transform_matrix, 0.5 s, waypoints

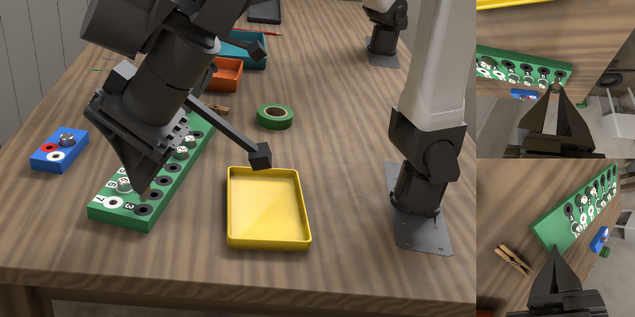R 415 173 30, 22 59 -78, 30 72 63, 0. L 404 427 59, 49 -5 -87, 10 99 1, 18. Camera 245 871 407, 10 -83 -55, -98 -17 8
right matrix: -0.929 0.295 0.222 0.415 0.369 0.719 0.589 0.173 0.014 0.629 -0.777 0.030; gripper: 0.000
left matrix: -0.865 0.103 0.490 0.404 0.092 0.995 -0.045 0.427 -0.492 0.006 -0.870 0.059; gripper: 0.018

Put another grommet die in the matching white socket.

right matrix: -0.929 0.295 0.224 0.415 0.370 0.719 0.588 0.173 0.012 0.629 -0.777 0.030
left matrix: -0.864 0.099 0.494 0.424 0.087 0.995 -0.046 0.336 -0.496 0.003 -0.868 0.071; gripper: 0.013
